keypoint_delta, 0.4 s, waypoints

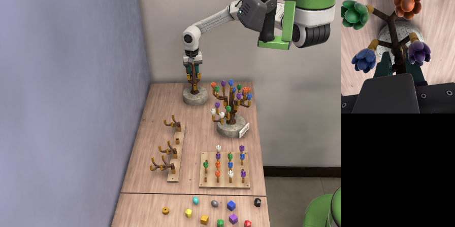R 20 1019 1674, -1 100 0, 100 1 6, 27. Base. Camera 1149, -6 60 80, 100 10 0

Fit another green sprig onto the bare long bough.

R501396476494501500504501500 B500500500
